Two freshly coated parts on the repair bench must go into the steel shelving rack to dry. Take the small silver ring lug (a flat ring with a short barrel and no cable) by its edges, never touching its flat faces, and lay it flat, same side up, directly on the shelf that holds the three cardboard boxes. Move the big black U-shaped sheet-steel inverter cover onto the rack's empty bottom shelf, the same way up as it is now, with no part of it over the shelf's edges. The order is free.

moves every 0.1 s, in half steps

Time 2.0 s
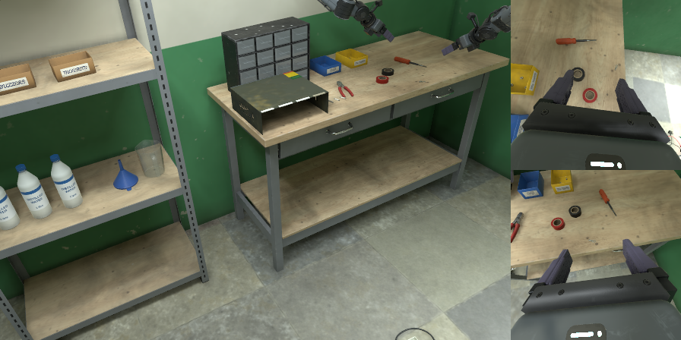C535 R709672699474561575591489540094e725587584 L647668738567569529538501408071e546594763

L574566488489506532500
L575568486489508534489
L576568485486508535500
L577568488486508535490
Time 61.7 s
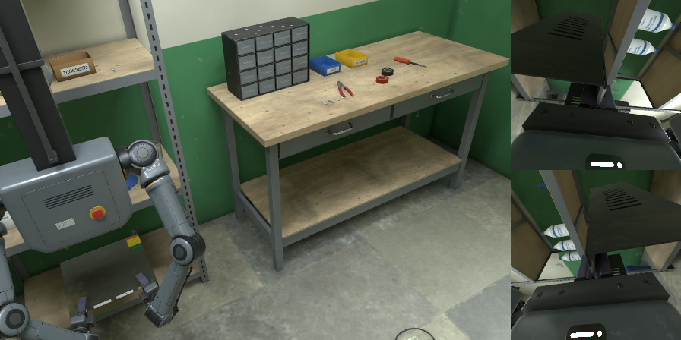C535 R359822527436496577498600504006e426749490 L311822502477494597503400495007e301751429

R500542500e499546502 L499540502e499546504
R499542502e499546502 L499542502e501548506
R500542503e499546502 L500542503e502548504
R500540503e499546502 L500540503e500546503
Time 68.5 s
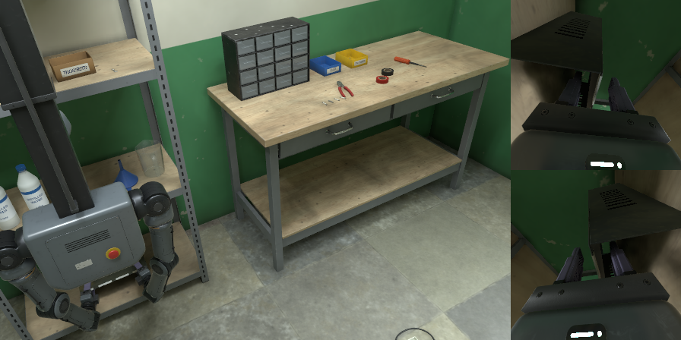C535 R318896610435502576501600498055e383818542 L267896583476500597501400500050e285818494

R546488439 L524488428
R545480436500500500515 L530480427500502500522
R540470433 L532472427
R537464430502500501517 L535466426502500501525
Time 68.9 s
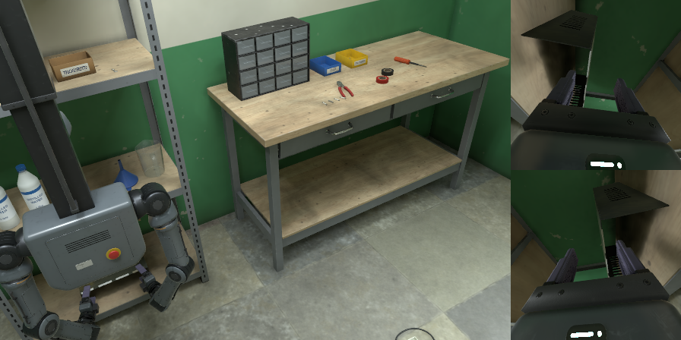C535 R328891595435502576501600498078e401818532 L274891567477501597500400501078e282818474

R536464429 L537462428
R536466432502498501508 L536464432500500500508
R532470444 L529470444
R523478460500500500500 L522478461
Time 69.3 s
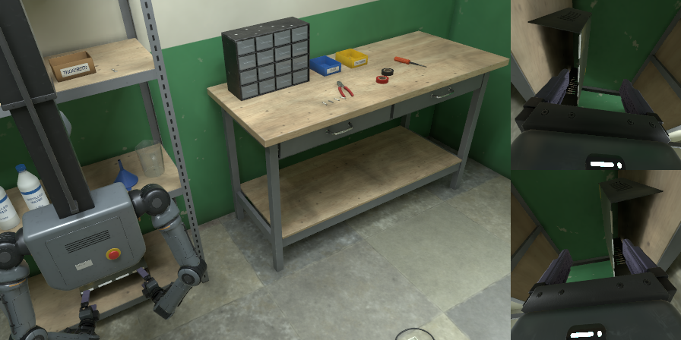C535 R335884581434502575501600498093e415813524 L281884553477501597500400501094e279814457

R509488482 L510488483
L501496498
hold
L498500503
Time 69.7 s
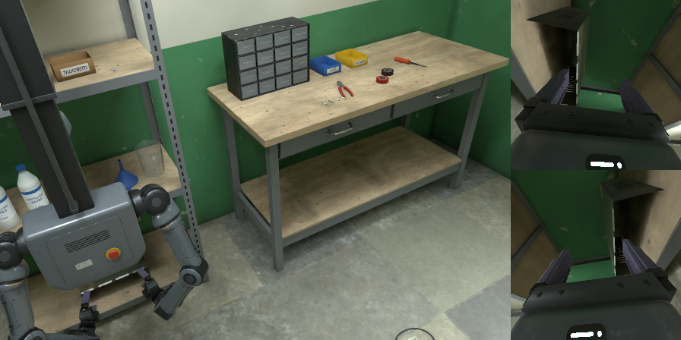C535 R335883580434502575501600498093e417812522 L282883552477500597501400500094e279813455

hold
hold
R504502495 L502502497
R502502494 L501502498
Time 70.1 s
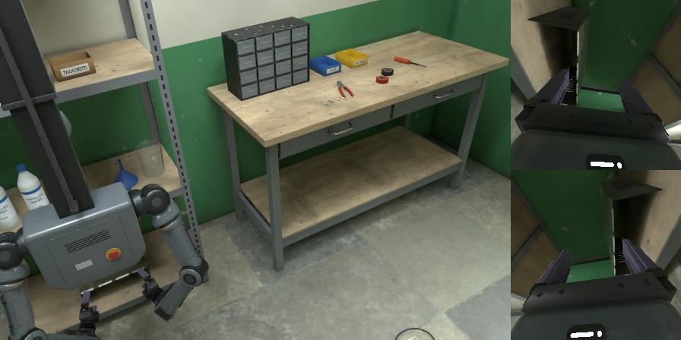C535 R336883579434502575501600498093e417812522 L282883551477500597500400501094e279813455

hold
hold
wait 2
L501500498
hold
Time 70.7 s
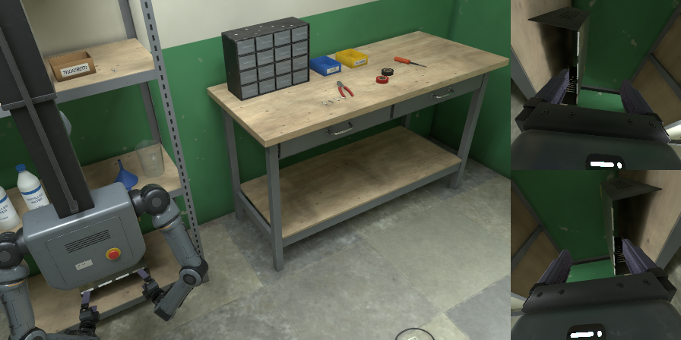C535 R336883579434502575501600498093e417812522 L282883551477500597500400501094e280813455

hold
hold
hold
hold
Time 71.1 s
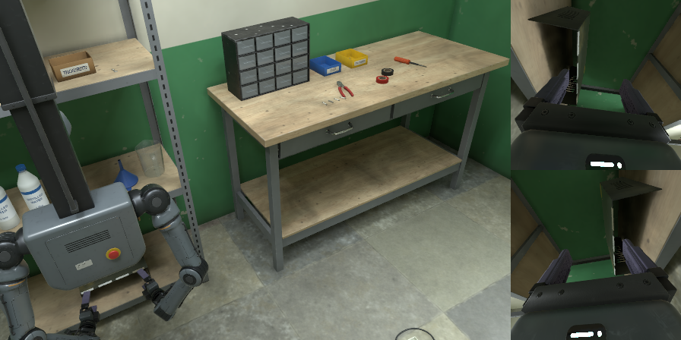C535 R336883579434502575501600498093e417812522 L282883551477500597501400501094e280813455

hold
hold
hold
hold
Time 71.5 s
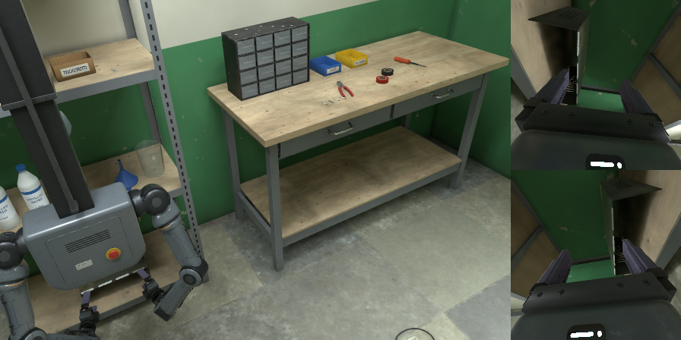C535 R336883579434502575501600498093e417812522 L282883551477500597501400501094e280813455

done
